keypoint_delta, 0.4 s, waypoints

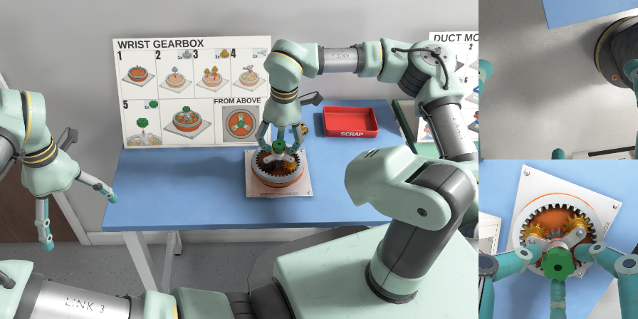R 90 692 701, 0 100 0, -18 0 -98, 41, tips 0 -29 147, 25 14 147, -25 14 146. L -343 626 460, 0 100 0, 95 0 31, 142, tips 0 82 147, 71 -41 147, -71 -41 147. Camera 803, -1 73 68, 100 1 0

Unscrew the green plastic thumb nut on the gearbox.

R500500500544501458458501542t500504500i496498500m503498500 L500500500
